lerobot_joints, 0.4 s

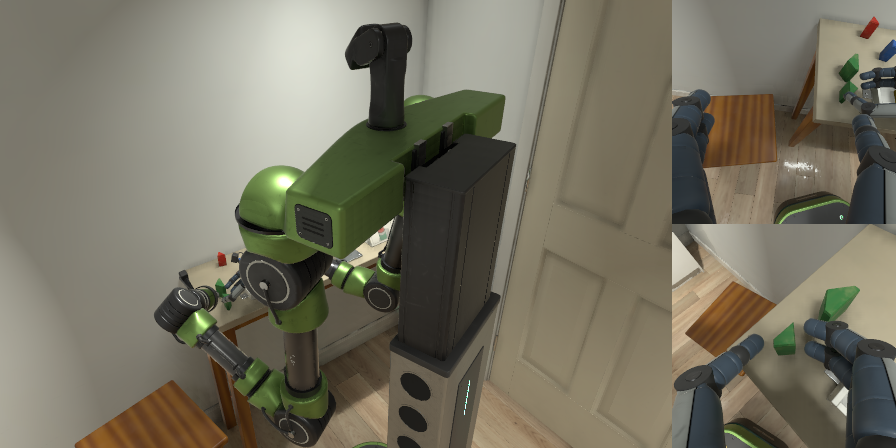R joints -8 4 102 55 -82 54, 589 -16 882, 64 38 -67, 51 -86 0, 37, tips 0 -28 146, 12 26 147, -12 27 146. L joints 10 -7 131 56 -94 67, 520 161 987, 74 -20 -65, -26 -97 0, 126, tips 0 75 145, 12 -74 147, -12 -74 147. Torso joints 603. Base. Camera -368 665 1791, 53 -68 -51, -80 -60 -3
{"right_j1.pos": -8.5, "right_j2.pos": 4.2, "right_j3.pos": 102.0, "right_j4.pos": 54.7, "right_j5.pos": -82.2, "right_j6.pos": 54.1, "right_grip.pos": 29, "right_thumb_x.pos": 0.0, "right_thumb_y.pos": -27.7, "right_thumb_z.pos": 145.7, "right_index_x.pos": 11.5, "right_index_y.pos": 26.4, "right_index_z.pos": 146.5, "right_middle_x.pos": -11.5, "right_middle_y.pos": 26.5, "right_middle_z.pos": 146.3, "left_j1.pos": 10.0, "left_j2.pos": -6.7, "left_j3.pos": 131.4, "left_j4.pos": 56.2, "left_j5.pos": -94.0, "left_j6.pos": 66.9, "left_grip.pos": 100, "left_thumb_x.pos": 0.0, "left_thumb_y.pos": 75.2, "left_thumb_z.pos": 145.4, "left_index_x.pos": 11.5, "left_index_y.pos": -74.1, "left_index_z.pos": 146.5, "left_middle_x.pos": -11.5, "left_middle_y.pos": -74.0, "left_middle_z.pos": 146.5, "t1.pos": 602.6, "forward.pos": 0.0, "left.pos": 0.0, "turn_left.pos": 0.0}

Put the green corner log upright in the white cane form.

{"right_j1.pos": -8.9, "right_j2.pos": 4.6, "right_j3.pos": 98.3, "right_j4.pos": 54.9, "right_j5.pos": -80.1, "right_j6.pos": 51.5, "right_grip.pos": 29, "right_thumb_x.pos": 0.0, "right_thumb_y.pos": -27.8, "right_thumb_z.pos": 145.7, "right_index_x.pos": 11.5, "right_index_y.pos": 26.5, "right_index_z.pos": 146.5, "right_middle_x.pos": -11.5, "right_middle_y.pos": 26.6, "right_middle_z.pos": 146.2, "left_j1.pos": 10.0, "left_j2.pos": -6.7, "left_j3.pos": 131.5, "left_j4.pos": 56.2, "left_j5.pos": -94.0, "left_j6.pos": 66.9, "left_grip.pos": 100, "left_thumb_x.pos": 0.0, "left_thumb_y.pos": 75.2, "left_thumb_z.pos": 145.4, "left_index_x.pos": 11.5, "left_index_y.pos": -74.1, "left_index_z.pos": 146.5, "left_middle_x.pos": -11.5, "left_middle_y.pos": -74.1, "left_middle_z.pos": 146.5, "t1.pos": 602.6, "forward.pos": 0.0, "left.pos": 0.0, "turn_left.pos": 0.0}
